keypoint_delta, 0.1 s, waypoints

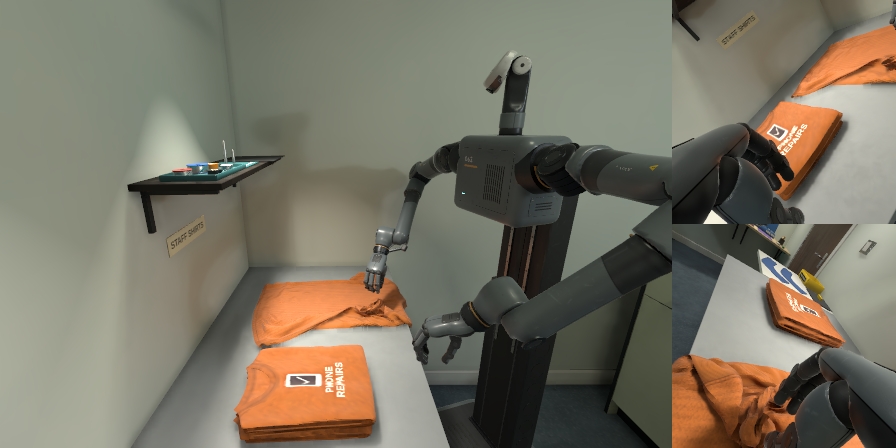R 161 625 1142, -1 100 -7, -51 -6 -86, 28, tips 17 25 123, 26 69 125, 6 69 125, -15 69 121. L 228 519 619, -8 100 4, 93 9 -35, 28, tips 17 -24 124, 26 -69 125, 6 -69 125, -15 -69 121. Base. Camera 722, -1 29 96, 100 2 0

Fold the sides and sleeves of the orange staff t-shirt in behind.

R502509498505498499492502521t500500500i500500500m500500500r500500500 L500500500496500501504501497t500501499i500500499m500500500r500500500 B500500500
